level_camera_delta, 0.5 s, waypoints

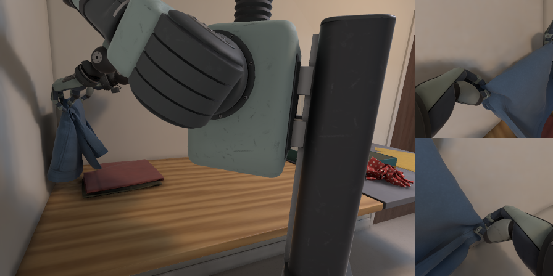R -496 84 924, -52 85 -6, -80 -50 -34, 0, tips 20 36 103, 18 49 107, 7 44 105, -10 39 103. L -414 80 721, -27 88 39, 95 18 26, 0, tips 11 -38 102, 19 -47 106, 2 -48 106, -10 -40 102. Base. Camera 1156, 1 22 98, 100 -5 0

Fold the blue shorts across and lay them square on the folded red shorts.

R500500500500500501500t498531481i497474487m498490494r500501500 L500499500t507471482i497523489m501513493r500500500 B500500500
